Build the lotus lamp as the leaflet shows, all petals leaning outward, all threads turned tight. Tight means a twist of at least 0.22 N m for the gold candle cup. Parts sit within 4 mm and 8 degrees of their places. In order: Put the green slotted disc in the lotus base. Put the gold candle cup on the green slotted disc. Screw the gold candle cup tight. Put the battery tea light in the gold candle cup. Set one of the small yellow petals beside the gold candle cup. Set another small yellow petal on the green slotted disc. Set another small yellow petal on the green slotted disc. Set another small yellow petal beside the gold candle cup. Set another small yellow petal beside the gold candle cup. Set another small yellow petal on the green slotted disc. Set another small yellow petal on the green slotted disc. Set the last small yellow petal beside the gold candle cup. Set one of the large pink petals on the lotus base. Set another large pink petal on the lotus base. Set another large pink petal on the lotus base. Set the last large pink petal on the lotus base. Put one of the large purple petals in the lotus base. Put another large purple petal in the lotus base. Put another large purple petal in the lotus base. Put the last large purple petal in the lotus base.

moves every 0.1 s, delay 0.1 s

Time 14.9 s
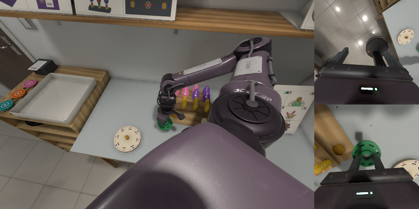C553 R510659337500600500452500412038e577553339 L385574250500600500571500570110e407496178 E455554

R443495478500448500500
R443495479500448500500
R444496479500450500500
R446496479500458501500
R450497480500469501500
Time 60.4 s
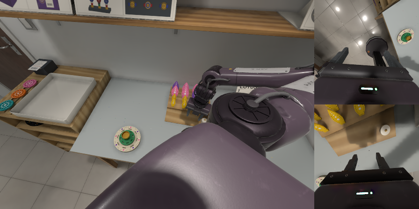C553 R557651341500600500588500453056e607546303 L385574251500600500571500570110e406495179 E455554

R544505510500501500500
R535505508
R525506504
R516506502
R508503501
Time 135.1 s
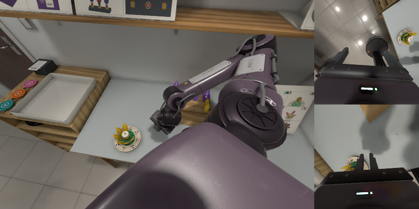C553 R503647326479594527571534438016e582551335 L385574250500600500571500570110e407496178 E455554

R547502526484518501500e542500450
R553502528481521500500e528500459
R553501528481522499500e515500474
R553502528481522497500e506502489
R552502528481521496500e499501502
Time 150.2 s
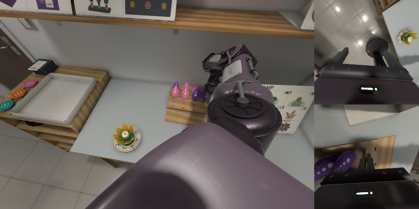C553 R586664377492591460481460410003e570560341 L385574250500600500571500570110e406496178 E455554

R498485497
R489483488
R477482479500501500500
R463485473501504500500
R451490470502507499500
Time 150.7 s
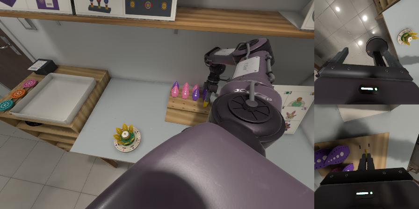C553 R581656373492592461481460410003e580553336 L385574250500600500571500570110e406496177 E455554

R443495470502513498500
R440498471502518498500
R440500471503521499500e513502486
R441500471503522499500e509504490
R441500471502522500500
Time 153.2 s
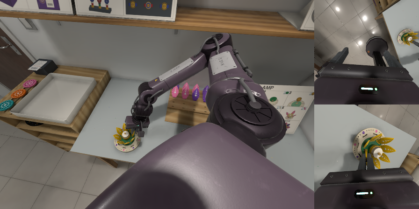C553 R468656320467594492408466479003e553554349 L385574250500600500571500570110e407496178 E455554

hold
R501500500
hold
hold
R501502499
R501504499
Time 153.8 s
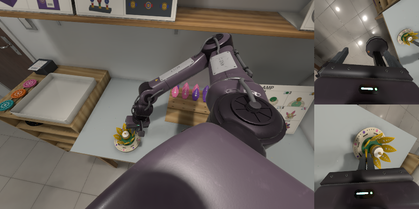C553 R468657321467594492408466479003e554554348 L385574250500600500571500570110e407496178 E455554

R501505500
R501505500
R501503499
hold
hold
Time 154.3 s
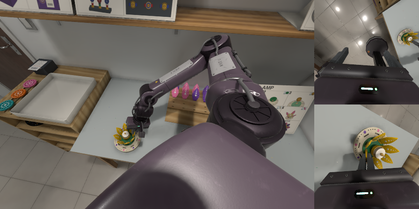C553 R469659321467594492408466479003e553556348 L385574250500600500571500570110e407496178 E455554

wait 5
R501503499499500502500
R502506500499500504513
R502504500
R502501500500500502500
hold
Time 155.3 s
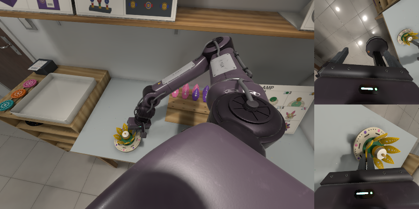C553 R469661321464593491410462479003e555557348 L385574250500600500571500570110e407496178 E455554

R501500499
hold
R501498499
R503494500
R505488501
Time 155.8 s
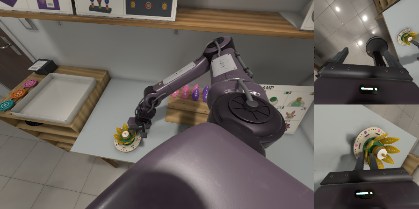C553 R469661321463592491410462479016e556557348 L385574250500600500571500570110e407496178 E455554

R508482501
R510478503
R515478510
R520481519499502499540
R527487529495513497540
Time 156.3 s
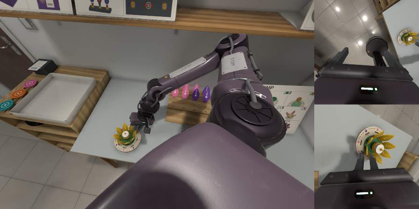C553 R474651324462592492410462479016e566553345 L385574250500600500571500570110e407496178 E455554

R531492537491525495540
R529496537488536493540
R525499532486543491538
R522501528486546490500
R521501528487547491500
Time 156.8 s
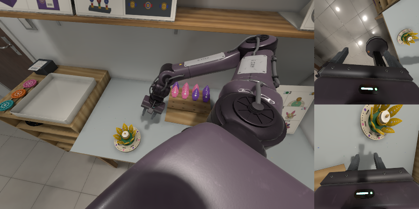C553 R489647342468595493410473535050e578551338 L385574250500600500571500570110e406496178 E455554

R521501527488547492500e501497500
R522500527489547492500e500496502
R522500527490547492500
R522501528491548492500
R521501528492549492500
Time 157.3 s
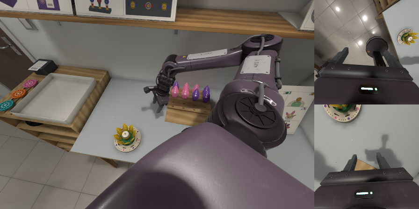C553 R501648358478597495473499596060e580550337 L385575250500600500571500570110e407496178 E455554

R521501527493548492500
R521500527494548493500
R521500527495549493500
R521500527496549494500
R521500527497549494500e491499507
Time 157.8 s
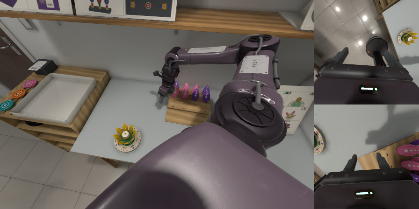C553 R513649374488599497562509578060e578550338 L385575250500600500571500570110e407496178 E455554

R522500527498548494500e489498508
R522500529499547494500
R524501531500542495500
R525502533500534496500
R523503530500521498500
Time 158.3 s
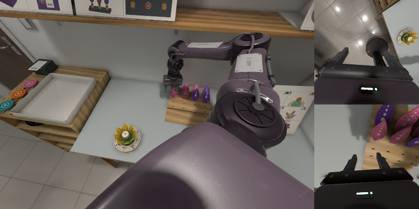C553 R526650390498600500600502499060e574551341 L385575250500600500571500570110e407496178 E455554

R519504525501508499500
R514505518
R508504511
R504502504
hold
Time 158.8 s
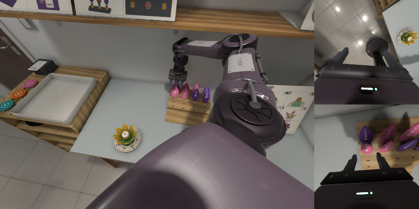C553 R535653403500600500598500480060e568552343 L385575250500600500571500570110e407496177 E455554

hold
hold
hold
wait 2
R499498498
hold
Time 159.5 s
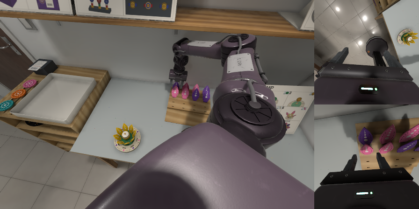C553 R535653403500600500598500480060e567553344 L385575250500600500571500570110e407496178 E455554

R500499498
hold
R501506498
R501518499500501500500
R500527499e485508506
R500530499
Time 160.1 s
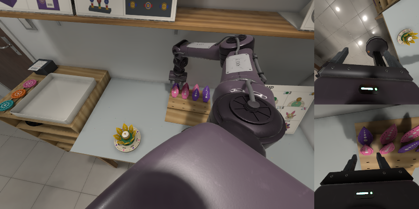C553 R535657403500600500598500479060e566554344 L385574250500600500571500570110e407496178 E455554

R500523499
R501513498
R500505498
hold
R500499498
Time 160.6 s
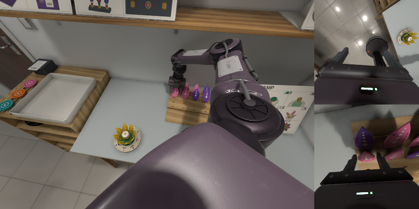C553 R535668403500600500598500479060e562557345 L385574250500600500571500570110e407496177 E455554

R500499499500500500460
R500499499500500500460
R500499498500500500460
hold
R501498498500500500460
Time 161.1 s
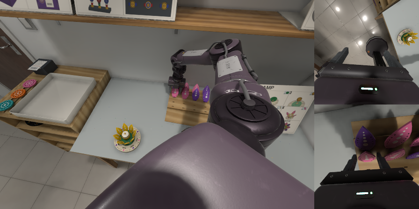C553 R535668403500600500598500479059e561557345 L385574250500600500571500570110e407496178 E455554

R500498498500500500490
R500498498500500500490
R500499499500500500490
hold
hold
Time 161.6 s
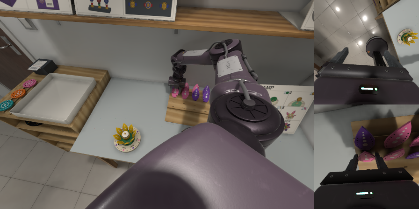C553 R535668403500600500598500479050e561558346 L385574250500600500571500570110e407496178 E455554

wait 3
R500495499
R500490499
R500487499
R499485497
R492483489
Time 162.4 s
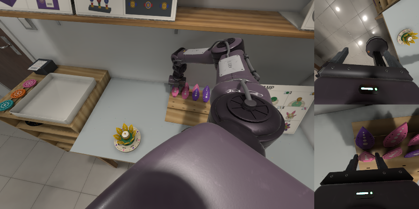C553 R535665403500600500598500479050e563556345 L385574250500600500571500570110e407496178 E455554

R481481479500499500500
R469484471500496500500
R459488466500492500500
R454492464500485500500e490497505
R451495465500478501500e483495507
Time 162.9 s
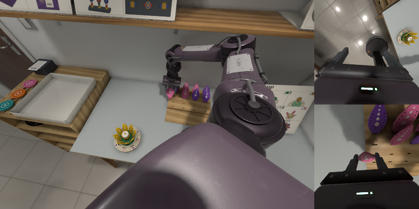C553 R522657392500600500599500485050e567553344 L385574250500600500571500570110e407496178 E455554

R451496465500474501500
R450497464500473501500
R450497464501472501500
R451497465501472501500
R451497465500472501500e464499507
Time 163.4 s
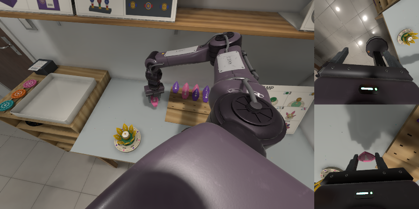C553 R494655373498600501594501534050e557553347 L385575250500600500571500570110e407496178 E455554

R451497465500472501500e459498506
R451496465501472501500e459498503
R450496465501473502500e455500501
R451497465501473502500e454499498
R451497465502472501500
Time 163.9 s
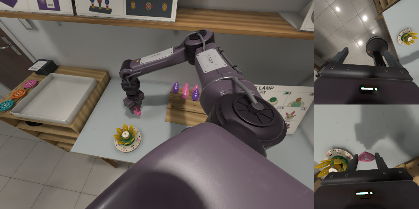C553 R466654354496600500563502577050e536552350 L385575250500600500571500570110e407496178 E455553

R452498464502473501500
R455501463501476501500
R461505463501483501500
R469509464501490501500e461506484
R482513468501495501500
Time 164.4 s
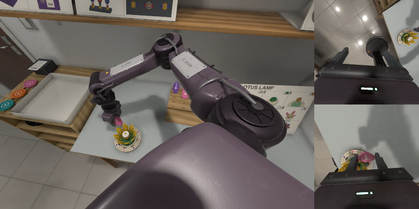C553 R441655335495600501522500598050e511553345 L385575250500600500571500570110e407496178 E455554

R495515474500498501500
R504515481
R506512489
R505506495
hold
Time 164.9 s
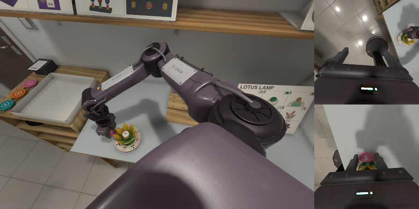C553 R436662322494600501517500599050e503558341 L385574250500600500571500570110e407496178 E455554

hold
hold
hold
R502500501
R503500501
hold
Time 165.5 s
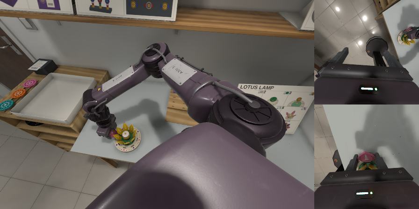C553 R437663322494600501517500599050e503558341 L385574250500600500571500570110e407496178 E455554

hold
hold
R501502500500500499500
R501504500
R501505500
R501505500
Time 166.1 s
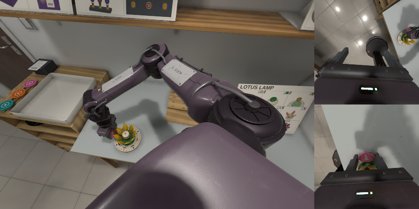C553 R437664322495600501517500599050e503559341 L385574250500600500571500570110e407496178 E455554

R502503499
R502501500
hold
hold
R501504500500500498500
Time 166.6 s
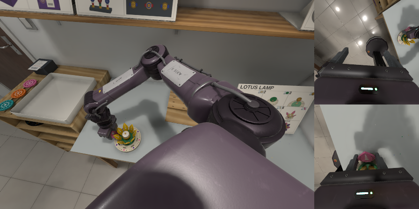C553 R437666322495600501517500599050e503560341 L385575250500600500571500570110e407496178 E455554

R500507500500500496510
R501505500500500497506
hold
hold
hold
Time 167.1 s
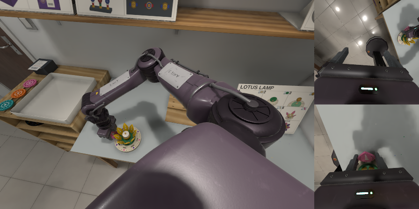C553 R437668322499600500517500599057e500561339 L385575250500600500571500570110e408496178 E455554

hold
R501499500
R501494500
R501488500
R501484499
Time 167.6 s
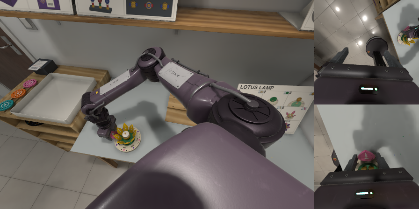C553 R437666322499600500517500599056e500561339 L385575250500600500571500570110e408496178 E455554

R502480500
R505473502
R509466505e511480508
R520463512e520475512
R533466521
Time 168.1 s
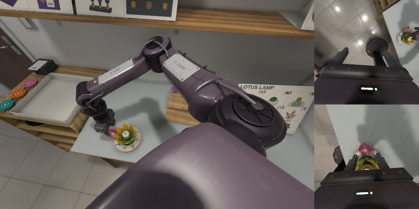C553 R440651324498600501517500599056e504553342 L385574250500600500571500570110e408496178 E455554

R543477528499501500500
R549488533499504500503
R551496534500511500500
R551501533500519499500e549500505
R551504533499524499500e547500501
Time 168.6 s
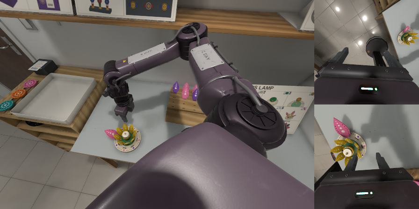C553 R464643340498600500529500596056e530547350 L385575250500600500571500570110e407496178 E455553

R551503533500527500500
R551503533500529500500
R551504533500529499500
R551503534500529499500
R551503533500529500500
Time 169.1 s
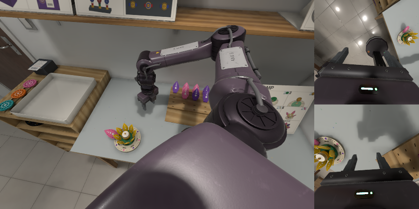C553 R492645359499600500574501567059e558548347 L385574250500600500571500570110e407496178 E455554

R550503533500529500500
R550503533500529499500
R551503533500529499500
R550503532500528500500
R550503532500528500500
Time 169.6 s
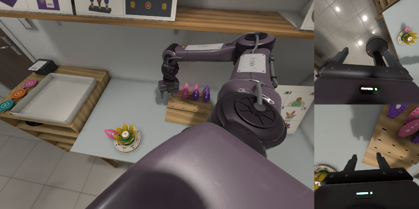C553 R521647378500600500599500517059e576550340 L385574250500600500571500570110e407496178 E455554

R549503533500526499500
R545503530500519499500
R541503527501512500500
R534504522501506500500
R528505517e494499505
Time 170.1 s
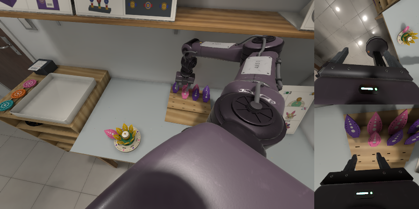C553 R546650395500600500598500480059e581551336 L385574250500600500571500570110e406496178 E455554

R519505511e494498505
R511505507
R505503503
R502500499
hold
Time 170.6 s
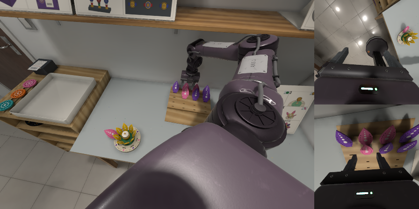C553 R553653400500600500598500480059e579550338 L385574250500600500571500570110e407496178 E455554

hold
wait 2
R499499498
R499499497
hold
hold
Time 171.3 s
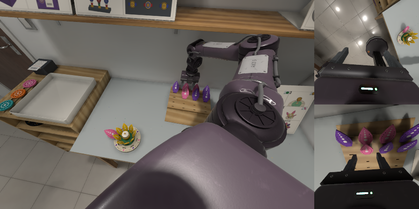C553 R553653399500600500598500480059e579550337 L385574250500600500571500570110e407496178 E455554

hold
R499511499
R499525499
R500530498
R500527498
R500518499
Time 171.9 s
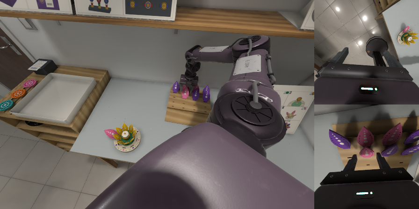C553 R553662399500600500598500480059e575553340 L385574250500600500571500570110e407496178 E455554

R500508499
R501502498
hold
hold
R499499499500501500460
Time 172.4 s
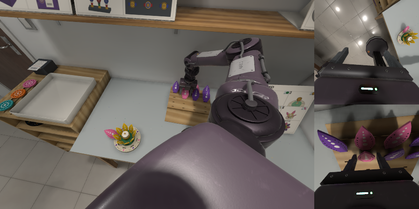C553 R553668399500600500598500480059e573554341 L385574250500600500571500570110e407496178 E455554

R499499499500501500460
R500499499500500500460
hold
R500498498
R500498498501500500460
